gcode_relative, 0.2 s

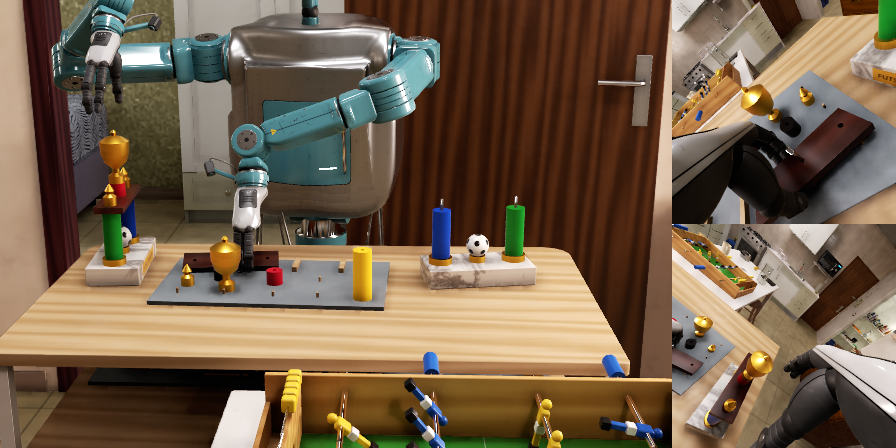R 462 -329 317, 0 0 -100, 100 0 0, 96, tips 15 -12 123, 21 106 124, 4 106 125. L 516 -43 28, -17 -5 -98, -96 -23 18, 49, tips 16 -15 124, 24 -79 125, 6 -79 125. Base. Camera 2275 473 617, -94 -18 -27, -19 98 -1

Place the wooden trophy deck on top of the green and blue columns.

T2 G91 G1 X-0.3 Y0.0 Z1.3 A0.0 B0.0 C0.0 S33.3
T2 M100 (thumb) 0.6 -10.1 -2.7
T2 M100 (index) -0.1 6.5 -1.1
T2 M100 (middle) 0.1 5.6 -1.7
